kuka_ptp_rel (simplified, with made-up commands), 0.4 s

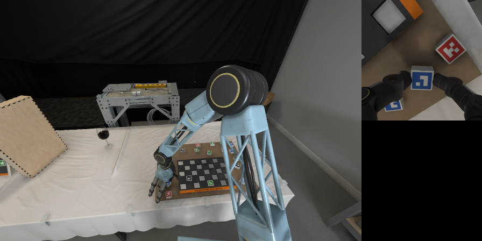R joints -14 33 30 125 -34 30 -78, 462 329 791, 0 0 -100, -85 53 0, 28, tips 0 -26 175, 30 113 166, 0 25 177, -30 114 166. Torso joints 415. Base. Head 5 35. Camera 28 211 1583, 81 6 -58, 8 -100 0

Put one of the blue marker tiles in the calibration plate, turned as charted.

PTP_REL {A1 0.09, A2 -3.34, A3 -4.34, A4 -1.08, A5 8.44, A6 1.31, A7 14.90}
GRIP(12.9)
SET_index({index_x 0.0, index_y -9.7, index_z 5.9})
SET_ring({ring_x 0.0, ring_y -10.1, ring_z 6.1})
